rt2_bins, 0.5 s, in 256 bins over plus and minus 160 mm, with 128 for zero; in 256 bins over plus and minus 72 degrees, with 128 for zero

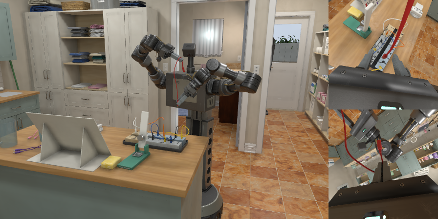R 483 190 528, -26 84 -47, -96 -17 24, 3. L 519 203 282, 39 -54 -74, -80 -60 2, 54. Base. Camera 1796 1044 631, -78 -58 -25, -60 80 0

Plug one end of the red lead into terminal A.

0 128 128 128 128 128 128 246 128 128 128 128 128 128 224 128 128 128
